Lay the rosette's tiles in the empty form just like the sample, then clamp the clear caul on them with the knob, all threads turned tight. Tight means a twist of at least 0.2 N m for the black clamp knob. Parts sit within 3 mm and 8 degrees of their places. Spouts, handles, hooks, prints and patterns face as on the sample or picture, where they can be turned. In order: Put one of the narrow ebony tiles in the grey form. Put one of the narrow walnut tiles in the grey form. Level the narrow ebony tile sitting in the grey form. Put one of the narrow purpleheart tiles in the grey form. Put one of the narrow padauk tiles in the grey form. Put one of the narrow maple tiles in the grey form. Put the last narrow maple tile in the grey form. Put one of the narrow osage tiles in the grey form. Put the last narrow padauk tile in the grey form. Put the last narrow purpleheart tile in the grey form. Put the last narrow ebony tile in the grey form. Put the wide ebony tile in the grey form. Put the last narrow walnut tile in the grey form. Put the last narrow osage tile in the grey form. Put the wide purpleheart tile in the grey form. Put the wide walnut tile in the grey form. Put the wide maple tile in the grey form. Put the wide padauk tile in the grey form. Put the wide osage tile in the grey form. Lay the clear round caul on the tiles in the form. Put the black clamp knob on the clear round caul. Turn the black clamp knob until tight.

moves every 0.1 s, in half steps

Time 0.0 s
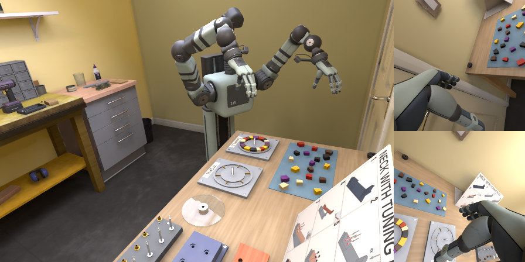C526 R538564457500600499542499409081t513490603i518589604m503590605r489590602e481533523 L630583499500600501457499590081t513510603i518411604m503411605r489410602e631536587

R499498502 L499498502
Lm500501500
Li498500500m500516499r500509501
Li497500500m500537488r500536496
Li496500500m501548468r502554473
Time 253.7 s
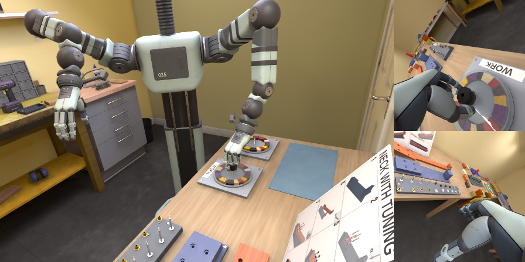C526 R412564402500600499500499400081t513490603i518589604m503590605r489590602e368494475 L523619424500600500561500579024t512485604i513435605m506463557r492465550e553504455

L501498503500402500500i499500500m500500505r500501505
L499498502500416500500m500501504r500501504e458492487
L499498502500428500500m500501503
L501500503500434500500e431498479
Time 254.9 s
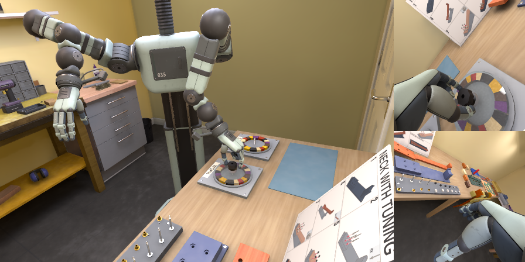C526 R412564402500600499500499400081t513490603i518589604m503590605r489590602e368494475 L522618425500600500411500546023t512485604i512436605m506464562r492467555e515507447

L501500503500394500500
L500498504500396500500
L500498504502398501500
L500500504502414501500
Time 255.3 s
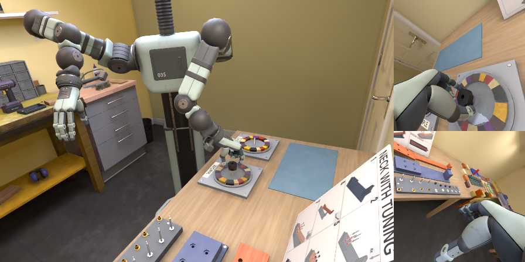C526 R412564402500600500500500400081t513490603i518589604m503590605r489590602e368494475 L522618425500600500404500472023t512485604i512436605m506464562r492467555e515514445

L500500504499438502500
L503498503500464500500
L503498503
L503500503500498500500
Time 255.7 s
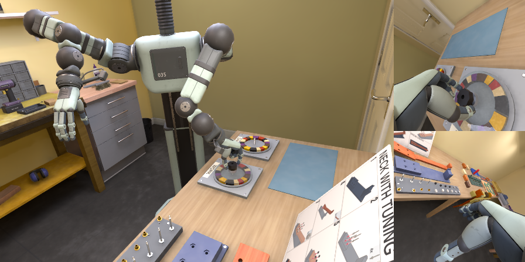C526 R412564402500600499500499400081t513490603i518589604m503590605r489590602e368494475 L522618425500600500413500451023t512485604i512436605m506464562r492467555e516517444

L501500503
hold
L501498503500504500500t500497500i500503500
L503498503500508500500t500495500i500505500
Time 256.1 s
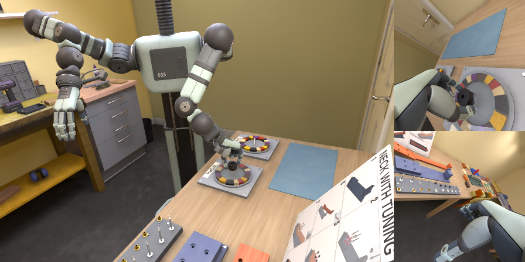C526 R412564402500600500500500400081t513490603i518589604m503590605r489590602e368494475 L522618425500600500412500452023t512485604i512436605m506464562r492467555e516517444

L503500503500512500500i500505500
L503500503500512500500t500501500i500505500
L503498503500518500500i500505500
L503498503499530502500i500505500
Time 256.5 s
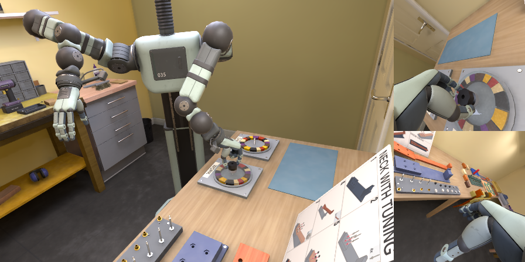C526 R412564402500600500500500400081t513490603i518589604m503590605r489590602e368494475 L522618425500600500407500464019t512484604i512442605m506464562r492467555e516516444

L504500501499554502500t500498500i500502500
L504500501500582500500t500493499i501506498m500500499r500500499
L502500501498602499500t500491499i501507498m500500497r500500497e488472510
L502500501498610499500t500490499i501508498
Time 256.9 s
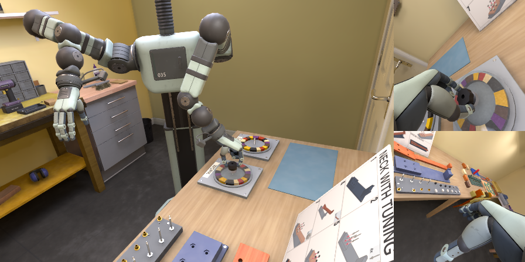C526 R412564402500600500500500400081t513490603i518589604m503590605r489590602e368494475 L522618425500600500403500525017t513483604i512443605m506463560r492466554e514510446

L502498501498612499500t500493499i501506499m500500497
L502500501500612500500t500494499m500500497r500500498
L502500501500602500500t500493499i502509498r500500498e552482502
L502500501497584501500t500492498i502511497m500500497r500500498e561482503
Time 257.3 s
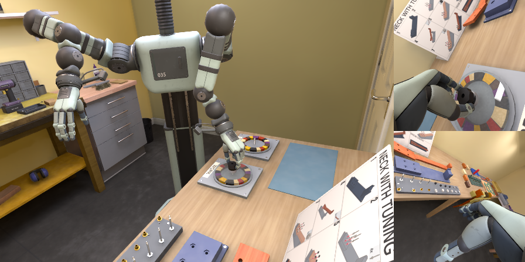C526 R412564402500600500500500400081t513490603i518589604m503590605r489590602e368494475 L523618425500600500448500586016t513481604i513442605m506463557r492466551e519505447

L502500501499572502500t499491498i502512497r500500498
L499498502500568500500t499489498i502514496m500500497r500500498
L499500502500566500500t499488498i502515496r500499498e593490515
L501500503499566502500t500488497
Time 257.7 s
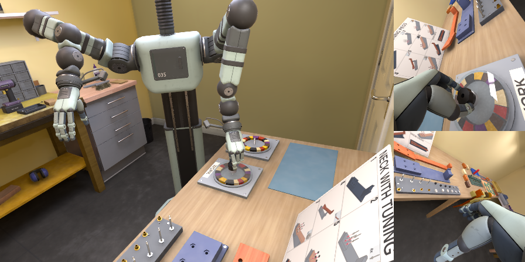C526 R412564402500600500500500400081t513490603i518589604m503590605r489590602e368494475 L523619424501600500495500600015t513481604i513443605m506463554r492466549e535502450

L502498501499566502500m500499499r500499499
L500498500499572502500r500499499
L500498500498584499500m500499499
L500498500498594499500
